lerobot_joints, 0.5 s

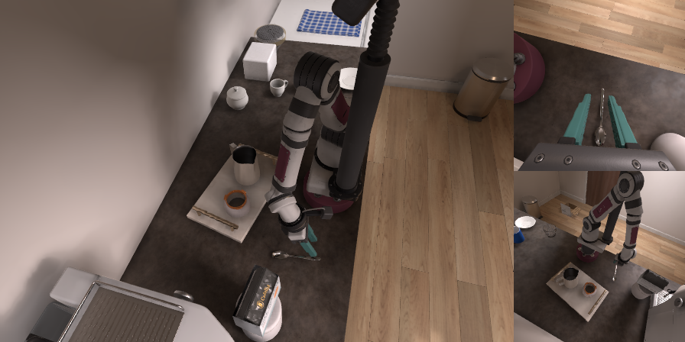R joints -69 24 137 22 40 21, 14 236 70, -34 -6 -94, -16 99 -1, 32. Camera -11 640 928, 23 -57 -79, -96 -28 -7
{"j1.pos": -68.7, "j2.pos": 23.8, "j3.pos": 137.0, "j4.pos": 21.6, "j5.pos": 39.9, "j6.pos": 20.6, "grip.pos": 41}

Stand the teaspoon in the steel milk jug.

{"j1.pos": -73.2, "j2.pos": 28.3, "j3.pos": 137.1, "j4.pos": 29.4, "j5.pos": 34.2, "j6.pos": 17.6, "grip.pos": 41}
